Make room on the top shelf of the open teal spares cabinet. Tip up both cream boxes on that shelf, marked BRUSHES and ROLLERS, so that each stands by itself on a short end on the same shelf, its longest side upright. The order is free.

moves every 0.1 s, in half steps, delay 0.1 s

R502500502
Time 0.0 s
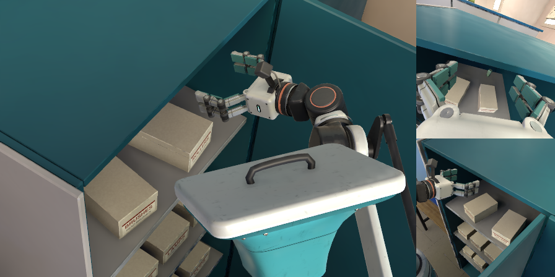C550 R519751504422531555556493583120e581748351

R508506501501500496500
R517516497502498488500
R521532497504498478500
R520546499505496468500
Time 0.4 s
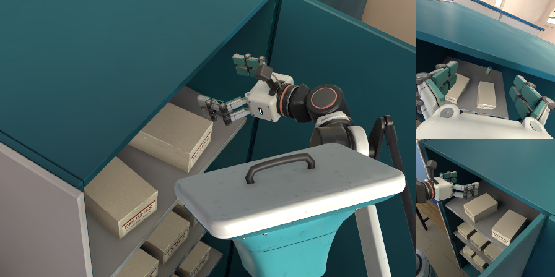C550 R521755503425537555554487583120e580748350

R517554507506496464500
R510556514504496462500
R505554521504496462500
R500554524506496463500
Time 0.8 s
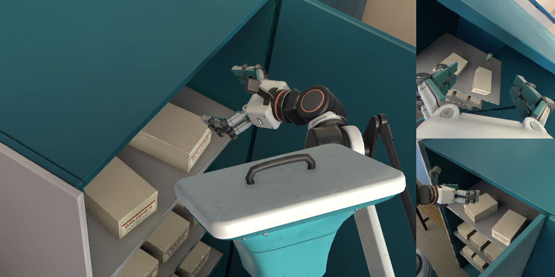C550 R523767505436554554545469584120e585746353

R498554526506496463500
R495554528506496463478
R495554528508496463500
R495554528508496463500
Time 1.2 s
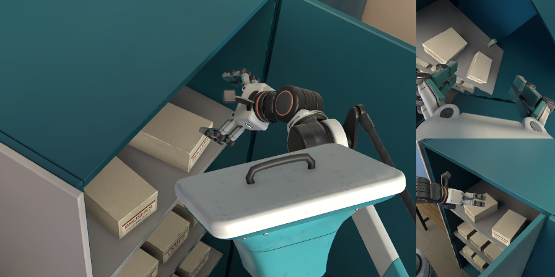C550 R522780511451567556531453583118e593742362

R493552527506496463500
R493550531506496463500
R491548531506498463500
R489546531508498463500
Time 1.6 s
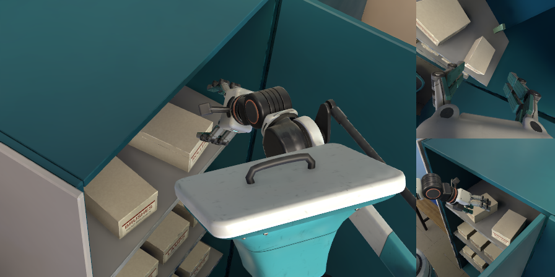C550 R519791517470575559514442580098e597736374

R489546531508498463500
R489544531506498463500
R489536527505498468500
R493526519504500478500
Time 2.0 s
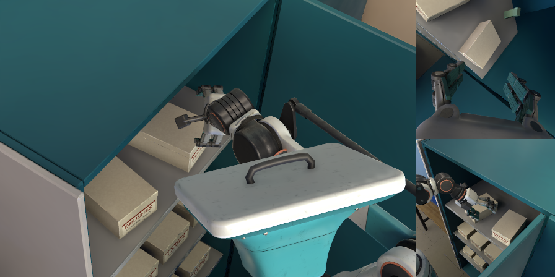C550 R516801524489577563496436577098e594730389

R499514508502500488500
hold
R504498499
R504498501500500500500
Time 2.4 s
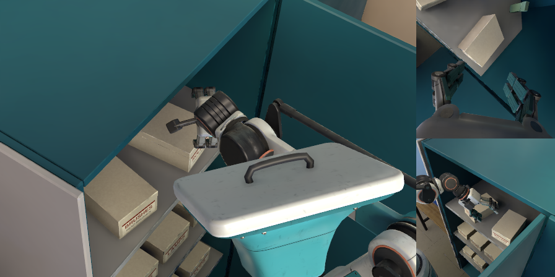C550 R515803525493577564492436576098e593729392

hold
hold
hold
hold
R508496499
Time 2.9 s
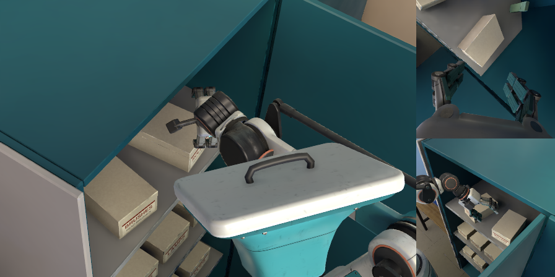C550 R515803525494577564492436576098e593729392

hold
hold
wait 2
R504504501e500508500
R504518501e500520500
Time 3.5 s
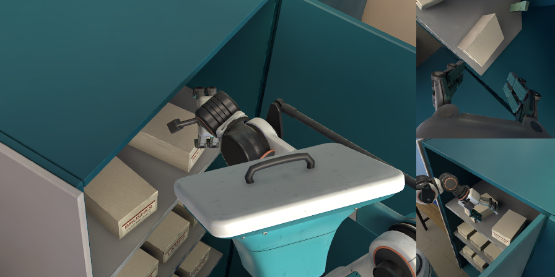C550 R516803525494577564492436576098e593729392

R504530501e500532500
R502540500e500538502
R502550500e497540504
R504546501e500540502
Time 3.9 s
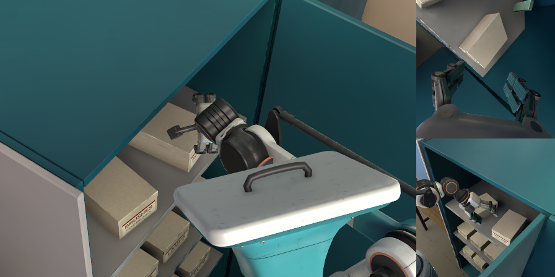C550 R516811525494577564492436576098e593737392

R504538501e500540500
R504536501e500540500
R504538501e500540500
R502538500e500540500
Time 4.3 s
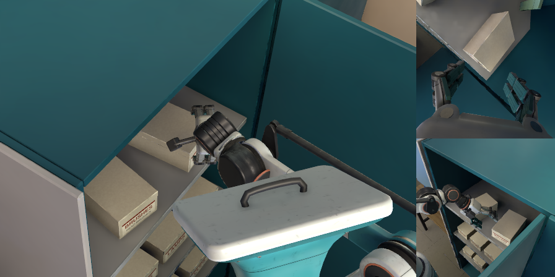C550 R516821525494577564492436576098e592746392

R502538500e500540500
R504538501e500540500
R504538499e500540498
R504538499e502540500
